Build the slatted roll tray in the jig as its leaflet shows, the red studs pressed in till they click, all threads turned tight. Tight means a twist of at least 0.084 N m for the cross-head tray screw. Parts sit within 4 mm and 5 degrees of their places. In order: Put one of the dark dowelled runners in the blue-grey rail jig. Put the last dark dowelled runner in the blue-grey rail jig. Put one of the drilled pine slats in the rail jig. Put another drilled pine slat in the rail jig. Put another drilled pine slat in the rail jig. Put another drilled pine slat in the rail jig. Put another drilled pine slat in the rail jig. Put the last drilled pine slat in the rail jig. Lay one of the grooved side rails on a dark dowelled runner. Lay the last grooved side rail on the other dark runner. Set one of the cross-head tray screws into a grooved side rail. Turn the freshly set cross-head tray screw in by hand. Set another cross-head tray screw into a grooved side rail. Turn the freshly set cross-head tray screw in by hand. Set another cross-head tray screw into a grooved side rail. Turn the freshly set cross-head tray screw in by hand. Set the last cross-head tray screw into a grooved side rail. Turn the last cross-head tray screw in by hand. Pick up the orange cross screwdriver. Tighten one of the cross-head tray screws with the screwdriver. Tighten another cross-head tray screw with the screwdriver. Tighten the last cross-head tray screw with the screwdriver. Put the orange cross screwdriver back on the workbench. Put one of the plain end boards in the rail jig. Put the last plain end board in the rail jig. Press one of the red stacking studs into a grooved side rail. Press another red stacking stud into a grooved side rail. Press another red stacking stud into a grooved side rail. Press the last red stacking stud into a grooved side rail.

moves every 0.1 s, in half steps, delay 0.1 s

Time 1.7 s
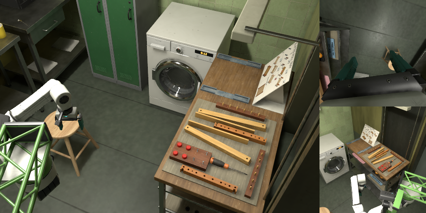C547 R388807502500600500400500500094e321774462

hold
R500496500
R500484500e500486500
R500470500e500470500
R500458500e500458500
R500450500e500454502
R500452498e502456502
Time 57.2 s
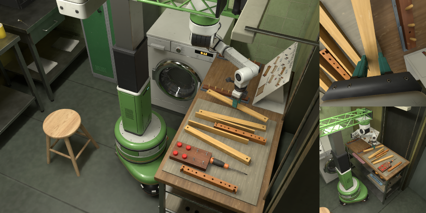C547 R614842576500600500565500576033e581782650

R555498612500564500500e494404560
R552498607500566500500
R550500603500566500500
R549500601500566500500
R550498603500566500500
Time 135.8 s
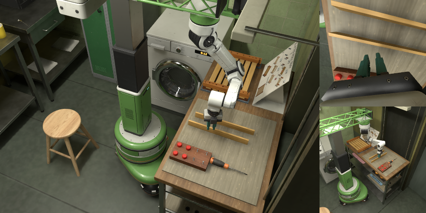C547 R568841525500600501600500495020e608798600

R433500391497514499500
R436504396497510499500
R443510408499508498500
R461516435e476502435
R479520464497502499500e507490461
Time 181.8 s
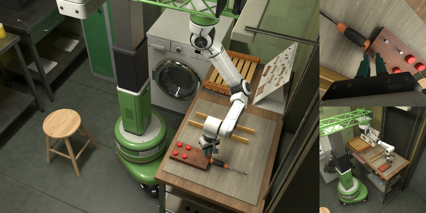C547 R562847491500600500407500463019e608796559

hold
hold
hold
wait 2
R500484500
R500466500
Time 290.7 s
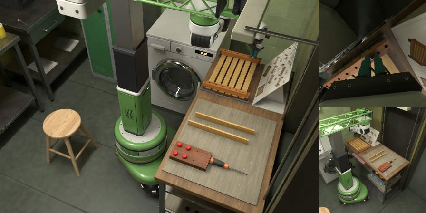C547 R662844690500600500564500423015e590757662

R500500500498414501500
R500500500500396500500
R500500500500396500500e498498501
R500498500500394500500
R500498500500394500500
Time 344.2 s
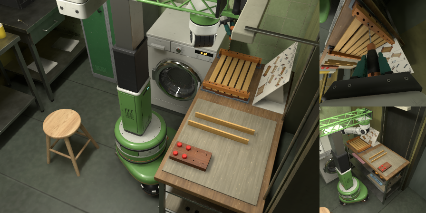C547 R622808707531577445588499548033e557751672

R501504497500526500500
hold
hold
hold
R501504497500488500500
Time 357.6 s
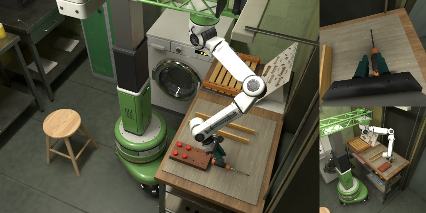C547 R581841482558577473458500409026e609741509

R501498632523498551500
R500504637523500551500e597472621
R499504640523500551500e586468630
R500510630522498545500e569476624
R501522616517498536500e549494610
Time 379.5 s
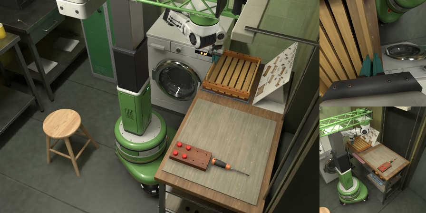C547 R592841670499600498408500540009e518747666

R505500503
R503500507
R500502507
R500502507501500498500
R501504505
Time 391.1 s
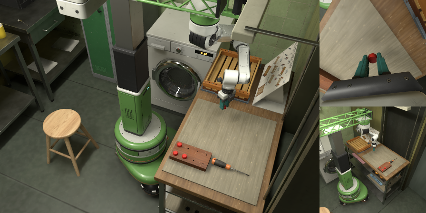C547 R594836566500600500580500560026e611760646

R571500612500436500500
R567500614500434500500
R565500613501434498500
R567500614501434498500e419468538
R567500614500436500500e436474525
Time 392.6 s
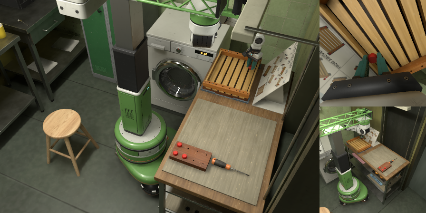C547 R651836655500600499431500573026e576746670

R576500603501472498500e572512473
R572502594501480498500
R564506584503484499500
R548510564503490499500
R530514539503496499500
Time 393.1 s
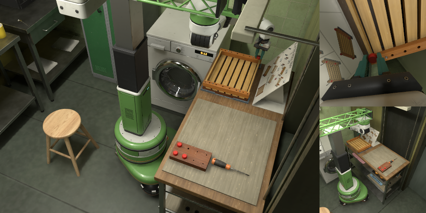C547 R670836681500600499415500553026e594750662

R517512519
hold
R503502499500500500500
hold
hold
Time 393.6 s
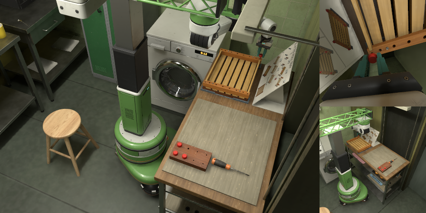C547 R674839687500600500414500551026e602753656

R500502496
R500506493
R499512495
R498516499
R500520500
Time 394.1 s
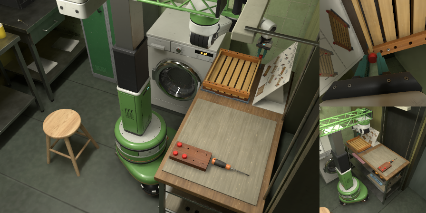C547 R674840686500600500414500551026e602753656

R499520497
R498518499
R498514499500500500500
R500516500
R498520499
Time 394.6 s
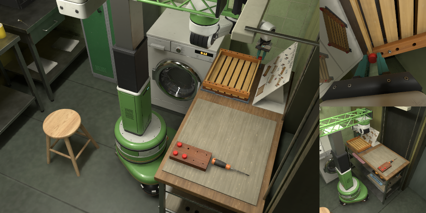C547 R674844686500600500414500551026e604756654

hold
R499518497
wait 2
R498512499
R498504499
R498498499
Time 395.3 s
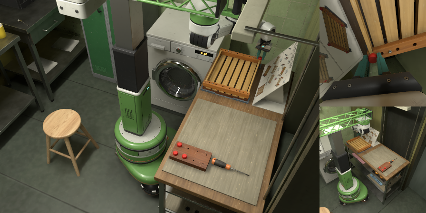C547 R674844686500600500414500551026e604756654

R498492499
hold
hold
R500492500
hold
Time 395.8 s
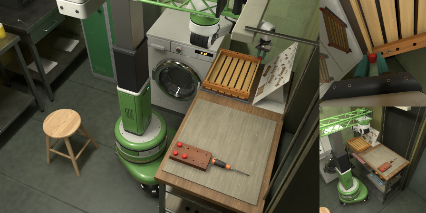C547 R674844686500600500414500551026e603756654

hold
hold
R500498500
R500502500500500500514
hold
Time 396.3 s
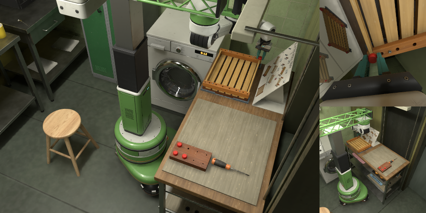C547 R674844686500600500414500551026e603756654

hold
hold
hold
hold
R498498499
R498486499
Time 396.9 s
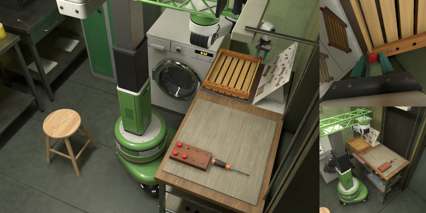C547 R674844686500600500414500551040e603756654

R498472496
R484470472500504500500e460472537
R465476445500510500500
R446484419500514500500
R437490402500518500500
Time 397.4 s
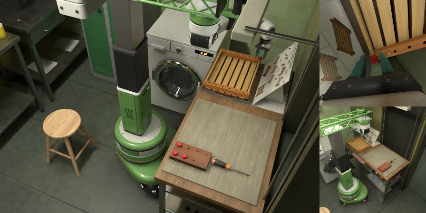C547 R670838680500600501416500554040e595751661

R433498393499526502500e436486529
R432500392499534502500e449482523
R430500391499542502500e457482518
R431500389497548501500e465492512
R433500390497552501500e476490509
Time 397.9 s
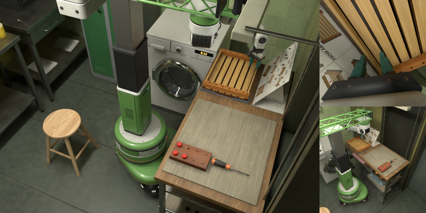C547 R653837653501600501433500574040e579746669

R433500390499556502500
R432500392499558502500
R432500392499558502500
R432500392499558502500e522494494
R433500390500558500500e536492491
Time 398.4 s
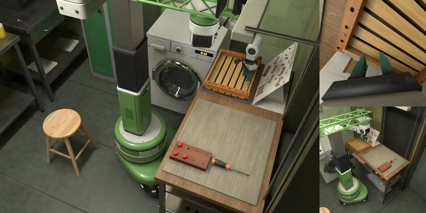C547 R635837625501600500476500597040e575745671

R433500390500560500500
R433500390499562502500
R432500392499562502500
R433498393499564502500
R431498394500564500500
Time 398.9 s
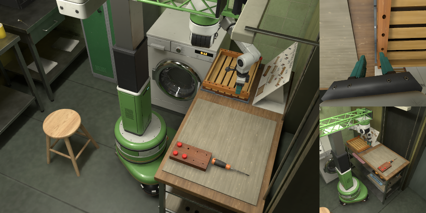C547 R617837596501600500531500595040e588746666

R430500395500564500500
R426500398500564500500
R423500398499562502500
R419498401499562502500
R416498406500560500500
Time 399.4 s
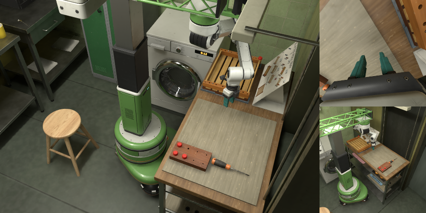C547 R598837569500600500579500561040e611757648

R412500408500560500500
R410500409500558500500
R408500413500556500500
R406498416500556500500
R403498417500556500500e496560330
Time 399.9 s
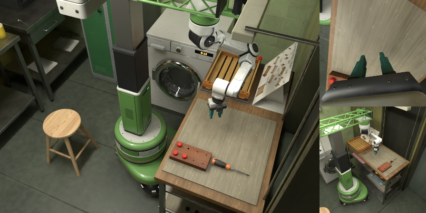C547 R575837545500600500599500512040e626775610

R401500420500554500500e478554333
R400500422500550500500
R399500424500548500500
R398502425500540500500
R397506427499532502500
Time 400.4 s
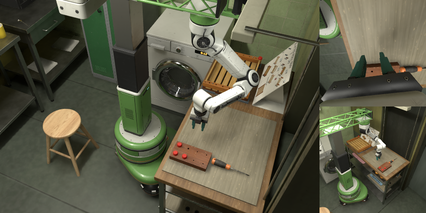C547 R549837523500600500593500464040e618790568

R405518432499526502500e435508387
R417532439497520501500e445494400
R444538457497512501500e460498442
R475536480497506501500
R495526492
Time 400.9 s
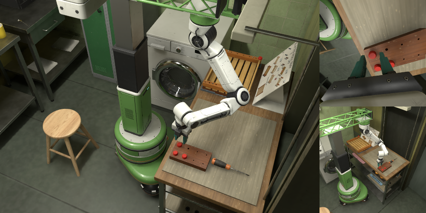C547 R526843508500600501583500444040e601793542

hold
hold
hold
R502504501
R503510502
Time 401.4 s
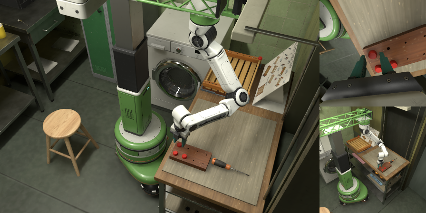C547 R526847507500600500583500444040e601794542

R503516502
R502518501
R500516500
R498512499
R500506500
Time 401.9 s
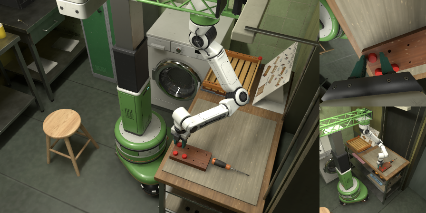C547 R526851507500600500583500444040e601795544

R500502500
hold
R500500500500500500460
hold
hold
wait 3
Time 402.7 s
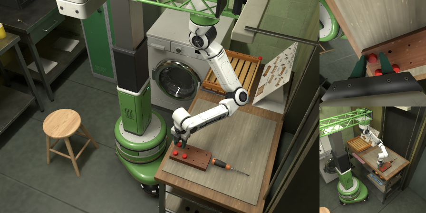C547 R526851507500600500583500444036e601795544

hold
hold
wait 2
R500482500
R502462501
R512438507500496500500e514482488
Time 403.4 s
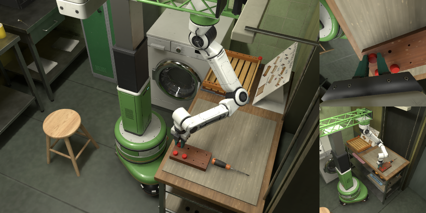C547 R526850507500600500583500444026e601795544

R526424518501490498500e531472491
R558432539500482500500e555472528
R587454561500476500500e576476575
R606478572502472501500e585472611
R609492574503472499500
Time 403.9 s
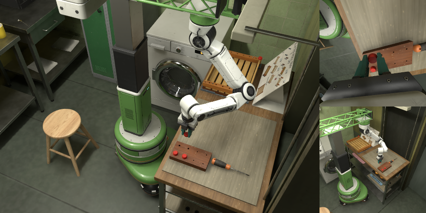C547 R538834515500600499589500454026e612789549

R611500575503468499500
R610500577503466499500
R610500577502460501500
R608500576500454500500
R600500574500444500500
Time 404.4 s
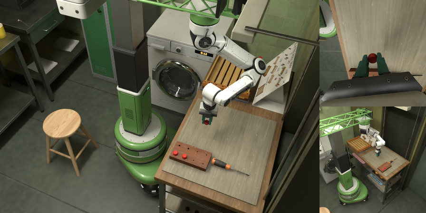C547 R567833534500600500599500483026e630776588

R592500569501438498500
R579500568501436498500
R569500571500438500500
R564500589500440500500
R559500605500444500500
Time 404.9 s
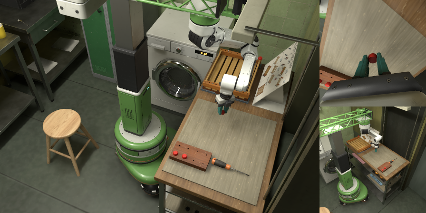C547 R590834553500600500593500537026e624764628

R543498604500442500500e410440624
R528500598502440501500
R516500598502436501500
R511500607500436500500
R509500617501440498500
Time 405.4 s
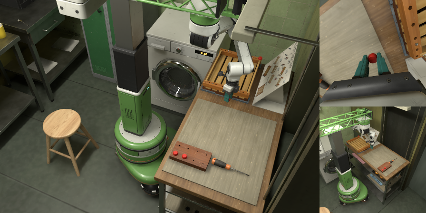C547 R600834580499600500560500580026e600750659

R510500627501448498500
R510498632500456500500
R510498632500460500500
R510500632500464500500
R510500632500464500500
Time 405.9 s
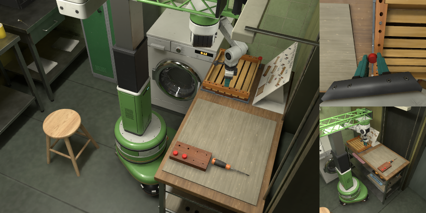C547 R603833613500600500517500599026e566734674

R509500633500458500500
R510500632500450500500
R510500632501446498500e444486497
R510500632501444498500e454492498
R509498633501444498500
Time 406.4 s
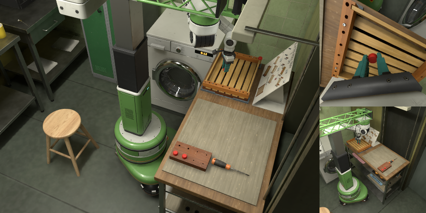C547 R606834648500600500476500597026e546725675

R510500632500446500500
R508500631500450500500
R508500631502454501500e498520499
R508500631503462499500e513522501
R511502630503472499500e527528502
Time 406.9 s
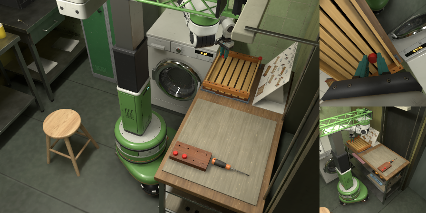C547 R608834683500600499434500575026e540729674

R510508624500480500500e537534501
R508514612500486500500
R507522574503492499500
R504526537503496499500
R502518513
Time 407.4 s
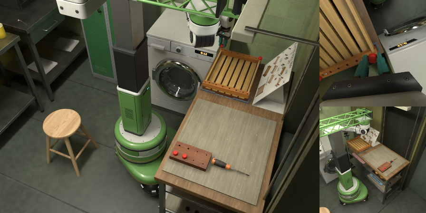C547 R610836712500600499421501562026e548739674

hold
hold
hold
hold
R499504497
R500508496
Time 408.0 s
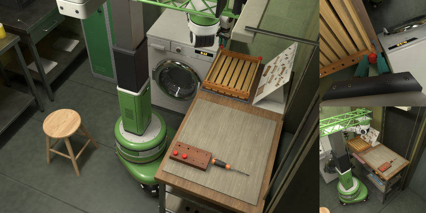C547 R611839714500600500421500561026e550741674

R500514496
R501518498
R500520500
R500520500
R500516500
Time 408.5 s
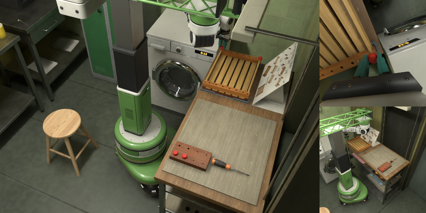C547 R611843713500600500421500561026e550743674

R500514500
R498516499
R498520499
R499520497
hold
hold
